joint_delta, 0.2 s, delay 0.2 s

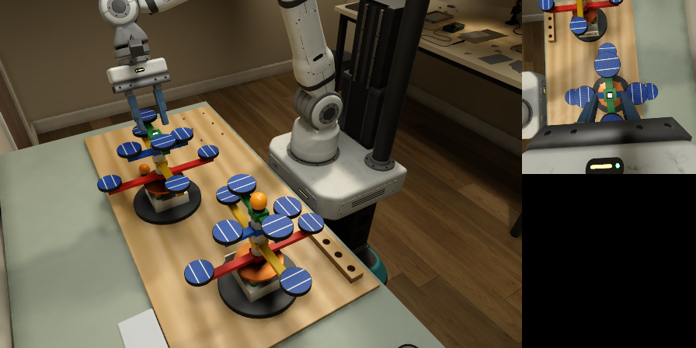R joints 4 12 93 25 78 80, 546 63 1075, 0 42 -91, 100 1 0, 40. Torso joints 384. Camera 708 792 1508, -39 -67 -63, -87 50 0

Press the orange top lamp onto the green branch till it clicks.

R616531451544588397500
